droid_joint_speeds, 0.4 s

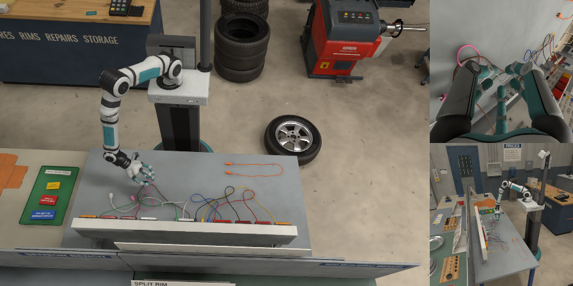R joints 32 60 103 -121 -51 56, 512 -87 944, 18 67 -72, 72 41 56, 35, tips 0 -26 146, 24 -8 147, 15 21 147, -15 21 147, -25 -8 147. Torso joints 895. Base. Camera 1194 247 2393, -55 1 -84, -4 100 4

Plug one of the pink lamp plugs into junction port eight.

[0.07, 0.12, -0.36, -0.79, -0.22, 0.05, 0.78, 0.000, 0.000, 0.000, 0.000, 0.000, 0.000, 0.000, 0.000, 0.000, 0.000, 0.000, 0.000, 0.000, 0.000, 0.000, 0.000, 0.000, 0.000, 0.000]
